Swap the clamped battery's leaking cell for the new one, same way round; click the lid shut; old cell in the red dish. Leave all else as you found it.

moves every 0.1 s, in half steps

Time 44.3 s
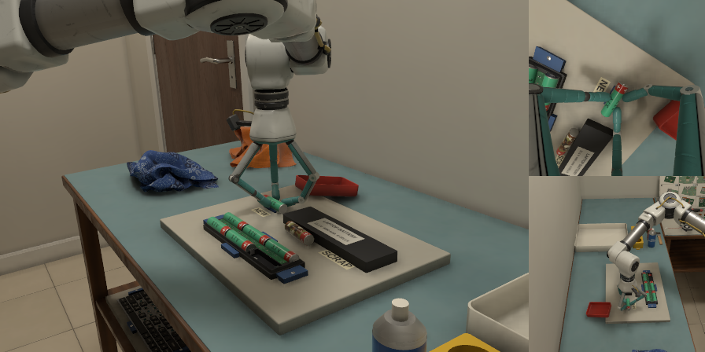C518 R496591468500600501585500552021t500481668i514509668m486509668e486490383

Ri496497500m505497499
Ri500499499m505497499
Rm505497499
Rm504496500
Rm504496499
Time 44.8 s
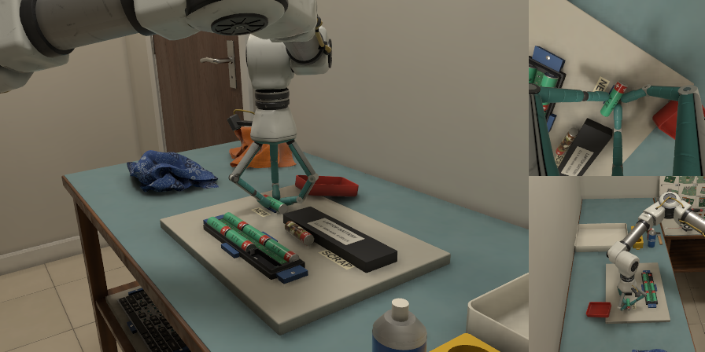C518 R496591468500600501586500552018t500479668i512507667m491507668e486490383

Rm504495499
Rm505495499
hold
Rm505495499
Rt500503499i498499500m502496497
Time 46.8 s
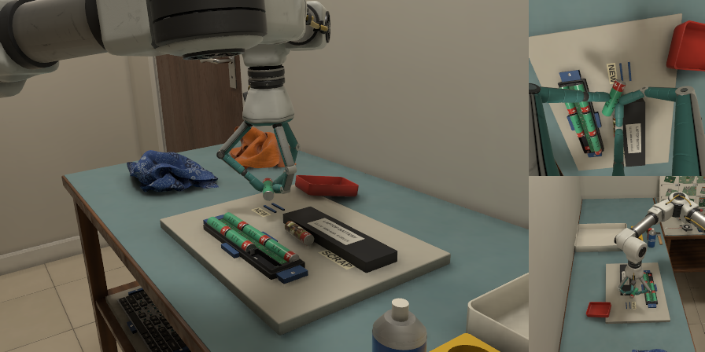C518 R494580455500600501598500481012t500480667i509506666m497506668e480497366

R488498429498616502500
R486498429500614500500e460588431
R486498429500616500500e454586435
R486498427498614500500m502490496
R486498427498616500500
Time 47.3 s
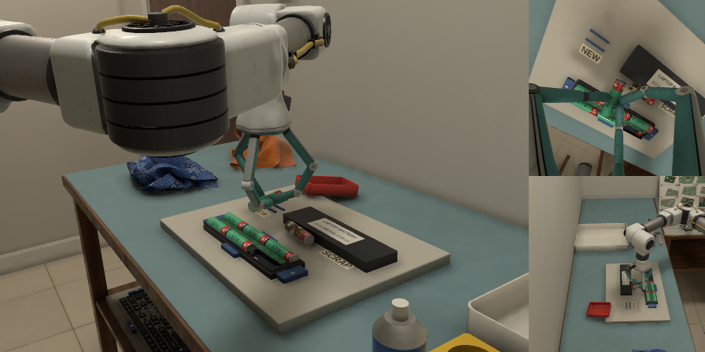C518 R492580439500600501550501414012t500480667i508506666m497506668e471515352

R488498429498614500500
R488496429498616500500
R488498427498614500500i500496499e442564458
R488498429498614500500e443540456
R488498431498612500500e445516455
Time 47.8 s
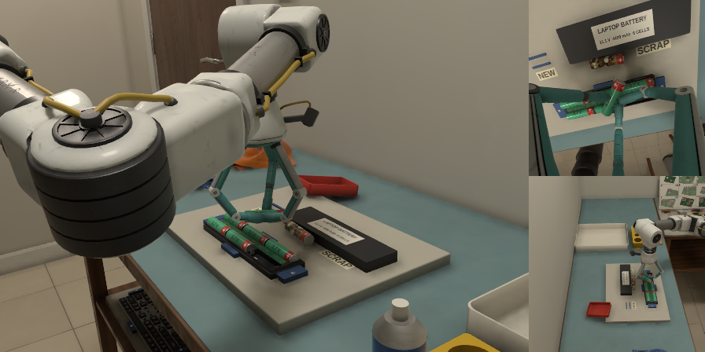C518 R490581424501600501468501405012t500480667i508505666m497506668e459530342

R488496435498606500500e446518459
R489500443498592500500e452514465
R491504453500574500500e458506471
R494514470500548500500e469498478
R495520484500526500500e479498485
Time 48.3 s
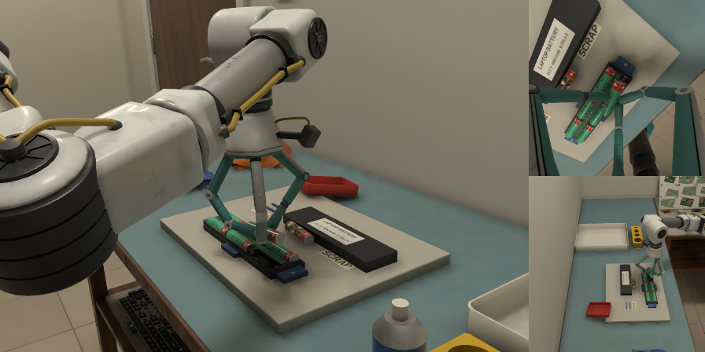C518 R489581412501600500418501443012t500480667i509505666m497506668e449532335

R496516494498510500500
hold
hold
R498498500500500500500
hold
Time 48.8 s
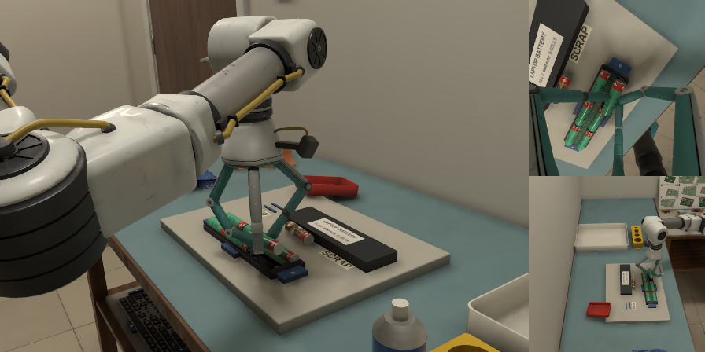C518 R489584411501600500415500447012t500480667i509505666m497506668e448531334

R498498500500502500500
R496502500496512498500
R494508500492522494500
R494514502488522493500
R496516502490512493500
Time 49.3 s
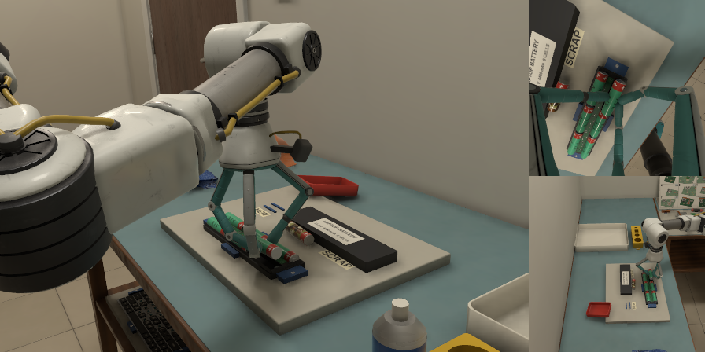C518 R489586411503600495410501456012t500480667i509505666m497506668e449531335

R496514502t500508496i501496498m501491496
R496512500
R494506502
R494502506
R494500506504500502500
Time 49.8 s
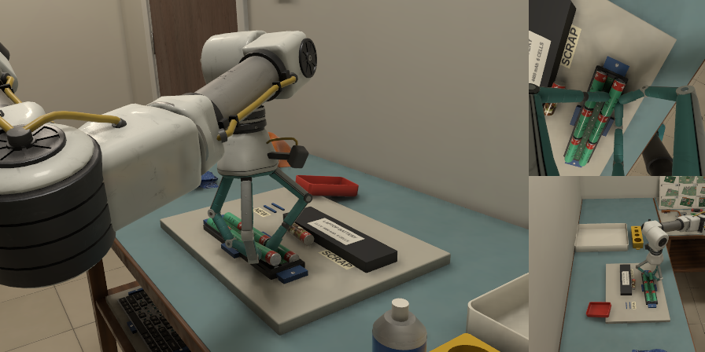C518 R488588411504600493410501456012t500480667i509505665m497506668e450530335

R496500506510500505500
R496502502512502507500
R498502500510500507500
R498500502506500504500
hold
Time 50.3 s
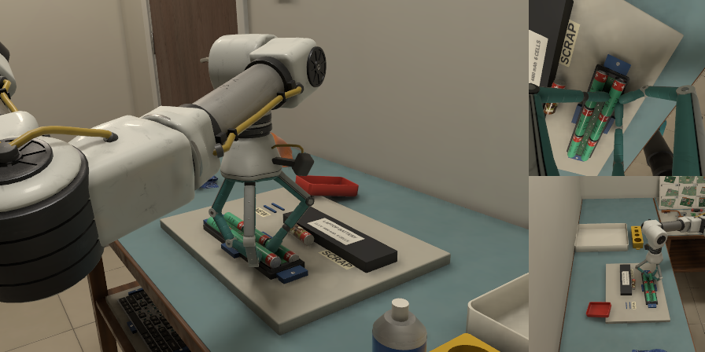C518 R488589412500600500410500457012t500480667i510505665m497506667e448532334

R496498502
hold
hold
Rt500504498i500498500m500496498
Rt500501500i499500500m500501500
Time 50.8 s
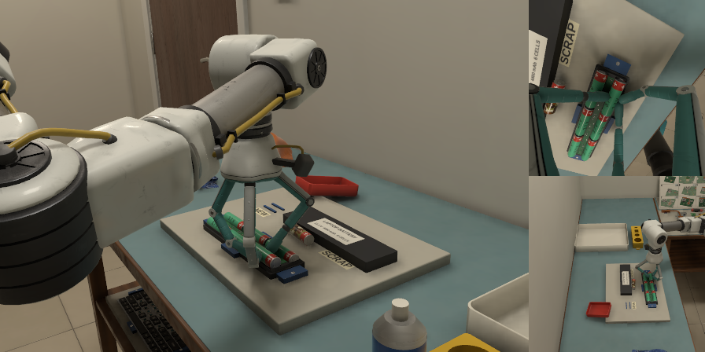C518 R488589412500600500410500457012t500479667i510505665m497506667e448533334

Rt500499500i501500500m499501500
Rt500498500i502501500m498501500
Rt500497500i503501500m497501500
Rt500497500i505503500m494502500
Rt500499500i505503501m490503500
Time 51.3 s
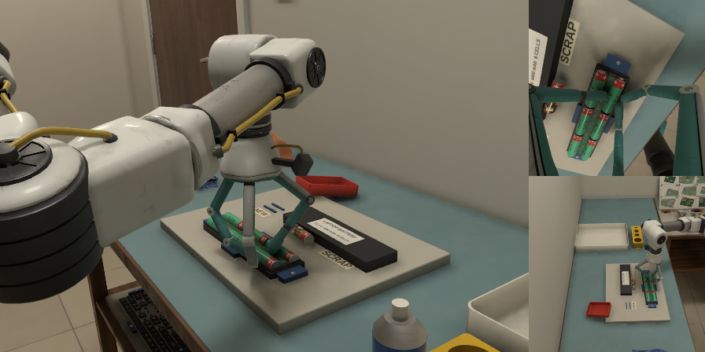C518 R488589412500600500410500457021t500476667i514507666m493508668e448533334

Rt500501500i504503501m489503500
Rt500503500m492502500
Rt500504500i501501501
R498492500
R498480500
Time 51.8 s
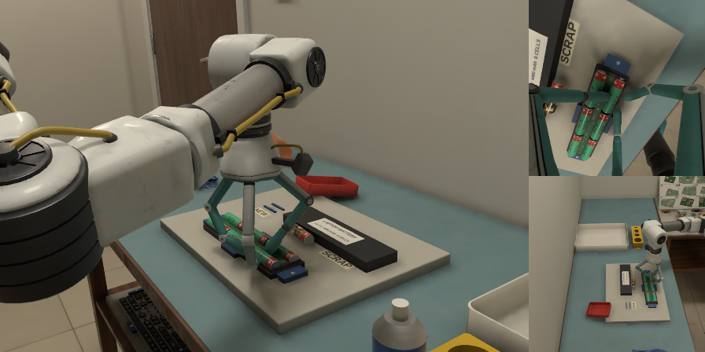C518 R488589412500600500410500457027t500480667i517510667m483511668e448532334

R504474500502496496500
R512478505505490490500t500500501
R520488507507484486500
R524496507507482486500
R520500505507486488500
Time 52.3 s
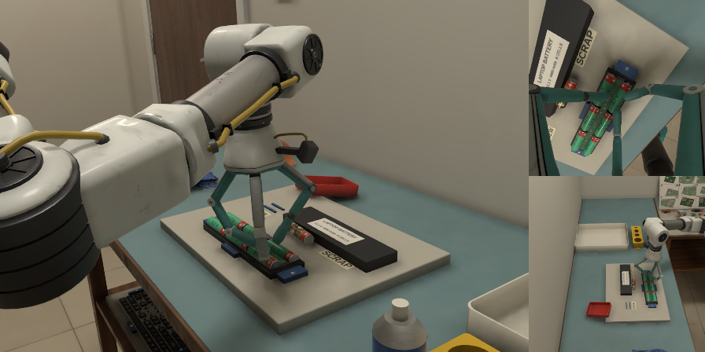C518 R492586414506600504414507449027t500480668i517510667m483511668e447533334

hold
R502498502
hold
hold
R496500500
R496504500500498500500
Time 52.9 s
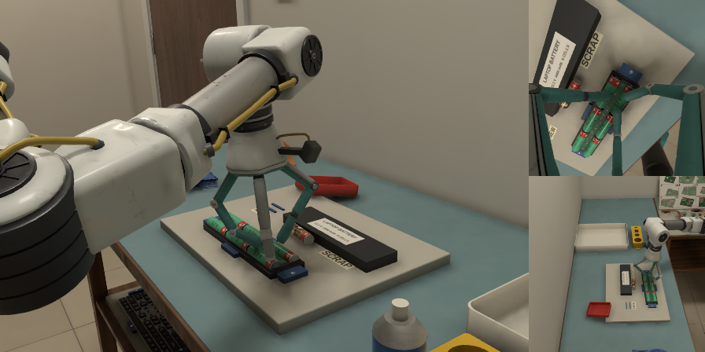C518 R493586414508599505415510448027t500480668i517510667m483511668e446534334

R496508500
R496512500
R496512500
R496512500
R498516500i500501501m499500501
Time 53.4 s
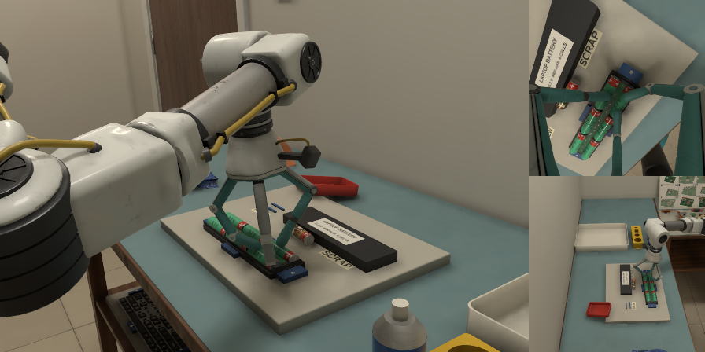C518 R493588414509599506416510447026t500480667i517509666m484510666e445535333

R498520500i500501502m499500502
R496524500
R496528500
R496532500i500502504m498500504
R500500500i500502505
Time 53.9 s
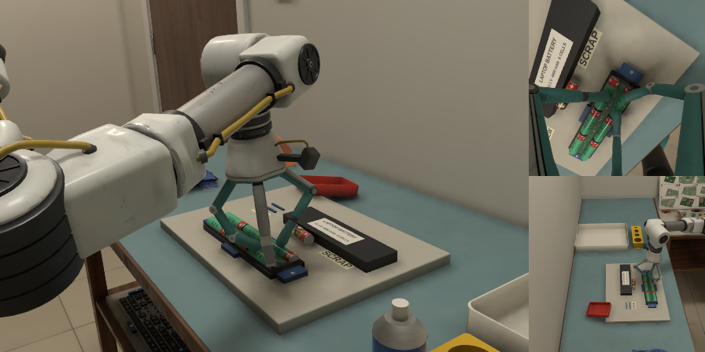C518 R493588414509599506416511447026t500480666i518509664m483510664e445535333

Rt500500502m498501506
R500500500t500500502i500503506
hold
Rt500500499m498500504
Rt500500499
R496492500
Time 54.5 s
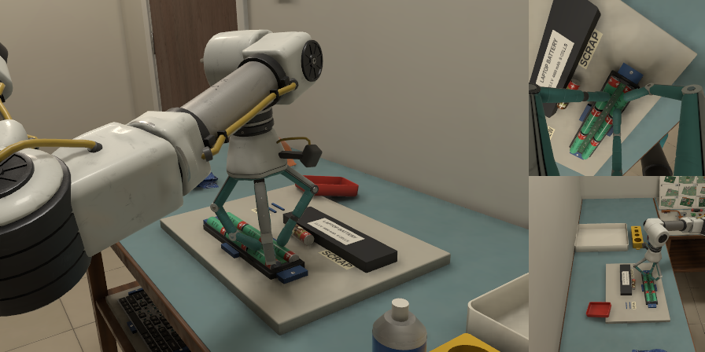C518 R493588414508600505416510447026t500480667i516509668m483510668e446535334

R496464500
R496434502i502503502
R496404502i501500499m500500499
R496408502i500499497m501500497
R496438500
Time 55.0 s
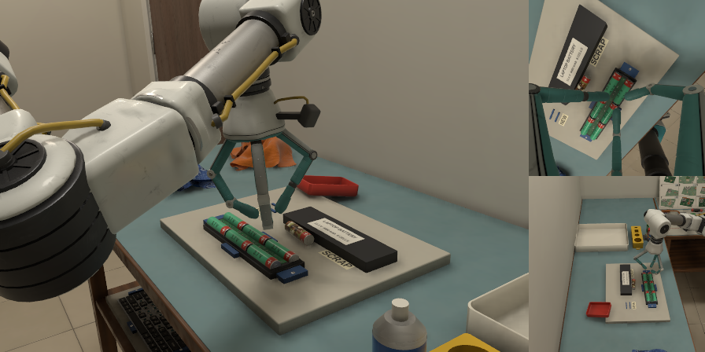C518 R493575414508599506416510447028t500480667i518511669m482510670e449533335

Rm501500498
hold
hold
hold
Rt500492509i506503509m494503509
Rt500470525i525514525m475514525
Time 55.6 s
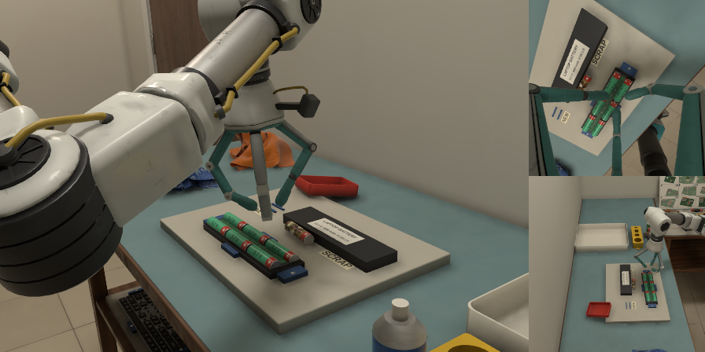C518 R493572414508600505416510447036t500475673i521512673m479512673e450532336

Rt500444531i548527531m452528531
Rt500437521i554531521m446532521
Rt500458507i534520508m466520508
Rt500480499i519511499m481511499
Ri507504499m493504499
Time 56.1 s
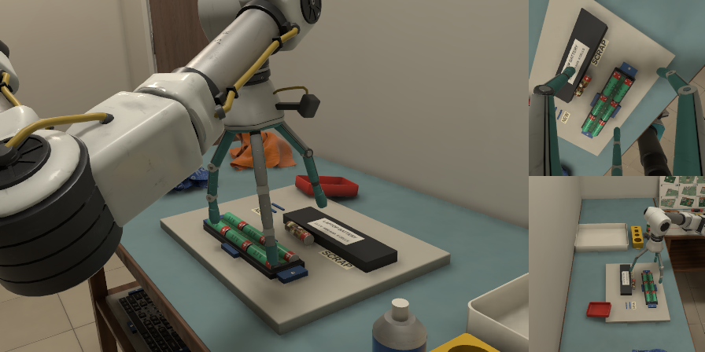C518 R493572414508600505416510447174t500405700i580547700m420547700e450532336

hold
Rt500503500i498499500m502499500
R502496502500490500500t500509500i492495500m508495500
R506496504500478500500t500513500i490494500m510494500
R513498509498454500500t500512500i491494500m510494500
R521498511498434502500t500512500i490494500m510494500e516478505
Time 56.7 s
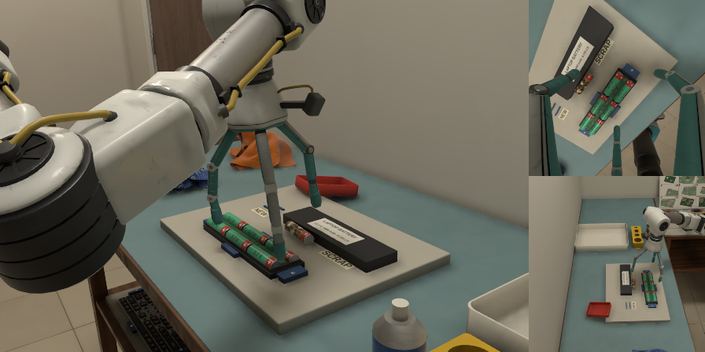C518 R494572415507600506422510438154t500417699i572542700m428542700e451531336

R529498516498412502500t500512500i490494500m510494500
R535496520498396502500t500511500i490495500m510494500
R537498522498386502500t500508501i490495501m510494501
R539498522498380500500t500501500i499500500m501500500
R539498522498380500500t500504500i496498500m504498500
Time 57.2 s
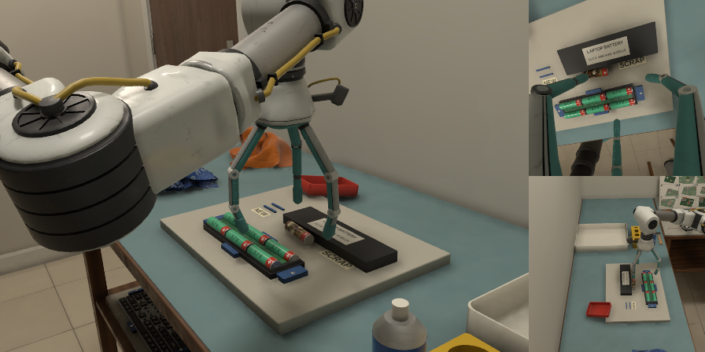C518 R501572419500600507485507401123t500432700i558534700m442534700e458525340

R537496522496380498500t500500499i501500499m499501499
R537496522496380498500
R537496524498380498500t500498500m498501500e536456528
R537498524498380498500
R537498522498380496500
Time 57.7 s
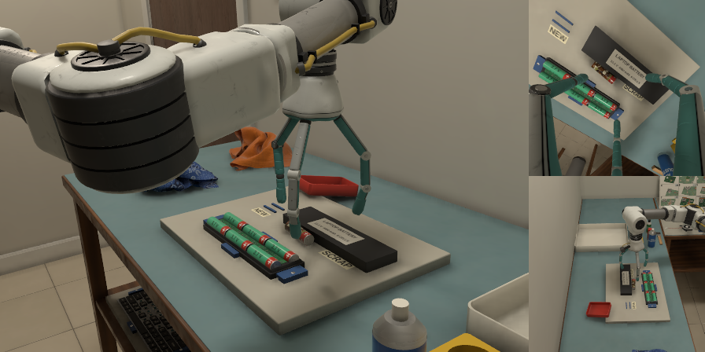C518 R509572423496600503567504426125t500431699i559534699m440535700e466516347

R537496524498380496500
R537496522500380496500
R535496522500382496500
R533498522502384496500
R529498520502396496500
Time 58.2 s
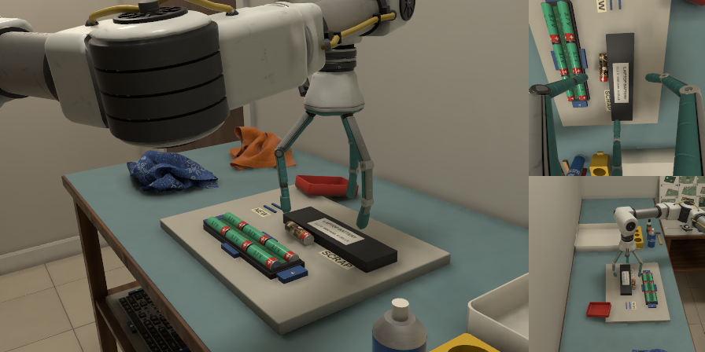C518 R518572428498600500600502505125t500431700i559534699m440535700e472510353

R525500516502410496500
R517502511500436496500
R510504507500458496500
R504504502500480498500
R500502500
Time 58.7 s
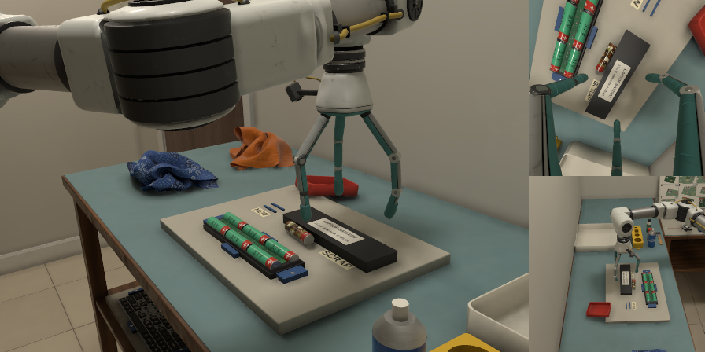C518 R522573431500600499587500549125t500431700i559534699m440535700e474508356

hold
hold
R494506500t500502500i498499500m501499500
R494518500t500508500i493496500m506496500
R494536500t500512500i490494500m510494500
R494546502t500504500i494497500m505497500
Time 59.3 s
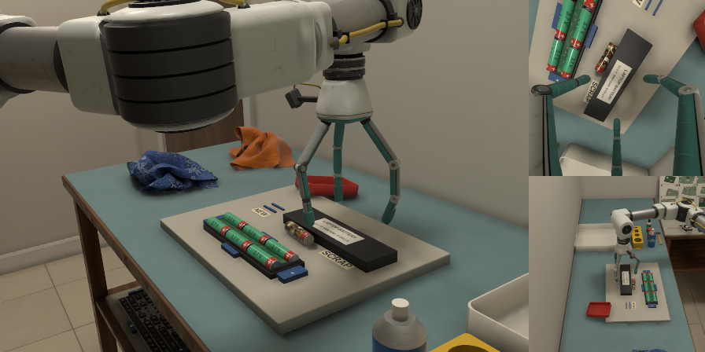C518 R522576431500600500587500550111t500439700i553531699m446531700e474508355

R494544502t500516499i479488499m521488499
R494536500t500502500i498499500m502499500
R496518500t500512499i487493499m513492499
Rt500494500i509505500m492505500
Rt500496500
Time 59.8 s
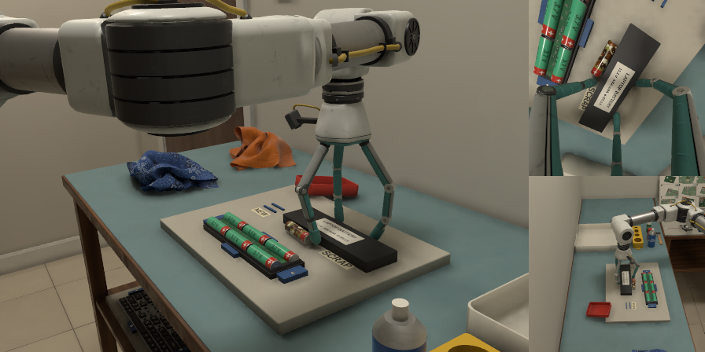C518 R521583431500600500587500550083t500450699i540523699m459524699e474509355

hold
hold
R498498500t500504500i497498500m503498500
R498500500t500509500i491495500m508495500
Rt500512500i489494500m510494500
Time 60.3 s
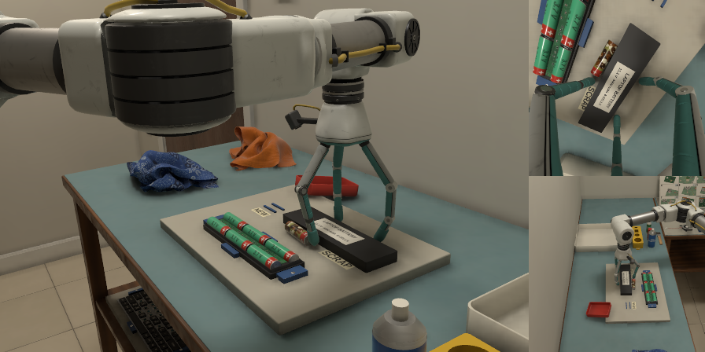C518 R521583431500600500587500550092t500448699i545526699m454527699e474509355

Rt500504500i497498500m503498500
Rt500505500i494497500m506496500
Rt500509499i489493499m511493499
Rt500514498i483490497m517490497
Rt500514498i486491498
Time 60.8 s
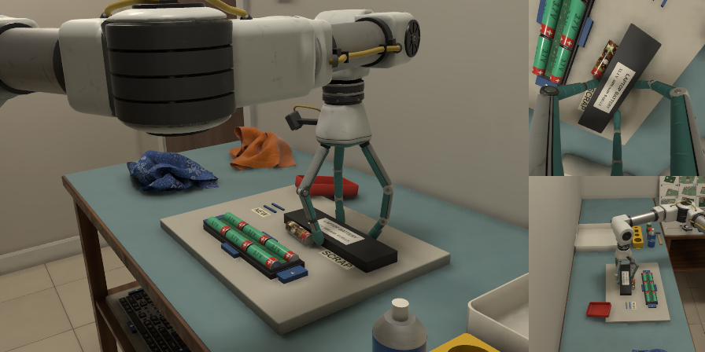C518 R522584431500600500587500550072t500455699i535522699m465522699e474509355

Rt500517498i487489498m512491498
Rt500515498i490488498m507491499
Rt500514498i492488498m505491499
Rt500512499i495488499m503492500
Rt500511499i497489499m501493500
Rt500510499i498490499m501494500
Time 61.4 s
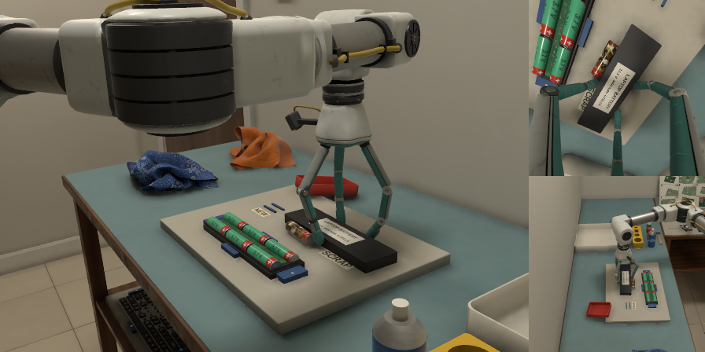C518 R521584431500600500587500550071t500455699i534522699m467521699e474509355

Rm500494499
R496494500t500512499i496490499m501493499
R496480500i495489499m502492499
R494462500t500514498i494488498m503491499
R486446499500498500500i494487498
R470444498
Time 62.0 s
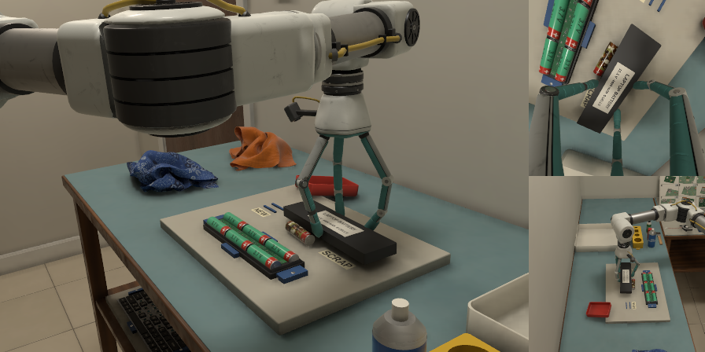C518 R521579431500600500587500550070t500454699i534521699m467520699e473509355

R440458496500498500500m502491499
R412476497500498500500
R390492495500498500500
R384496495500496500500
R384498495
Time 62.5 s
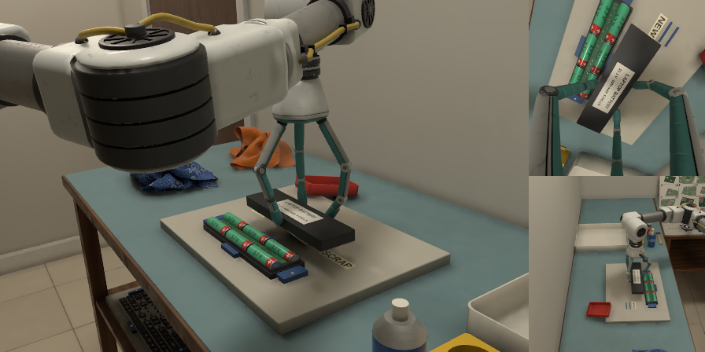C518 R504574430501600500586499552070t500454699i534521699m466520699e468516349

R390500493e470530472
R416510495500498502500
R446518497
R476518499
hold
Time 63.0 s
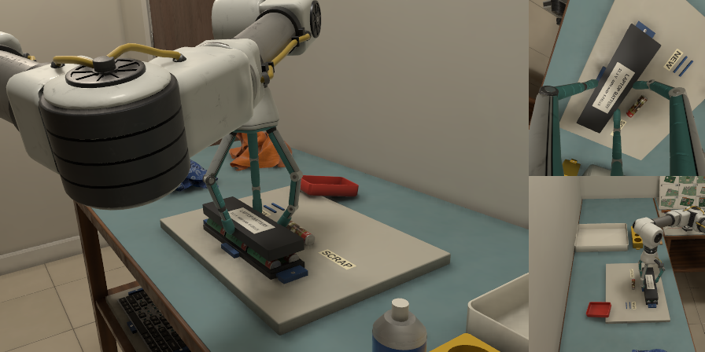C518 R488577429500600500585500553070t500454699i534521699m466520699e464520345

hold
hold
R498500504500498500500
R498504506500496500500
R498508506
